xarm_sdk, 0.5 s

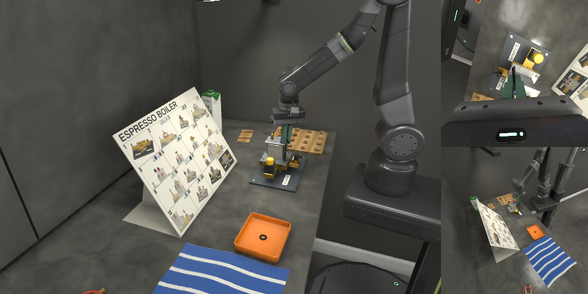R 406 30 161, 0 0 -100, 80 61 0, 4. Base. Camera 86 998 664, 47 -75 -46, -86 -51 -4
arm.set_servo_cartesian([406.2, 29.7, 161.1, -179.9, 0.1, 127.3])
arm.set_gripper_position(33)
base.move(0.0, 0.0, 0.0)

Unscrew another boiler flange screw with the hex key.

arm.set_servo_cartesian([407.5, 29.8, 161.0, -179.9, 0.2, 64.9])
arm.set_gripper_position(0)
base.move(-0.2, -0.1, 0.0)
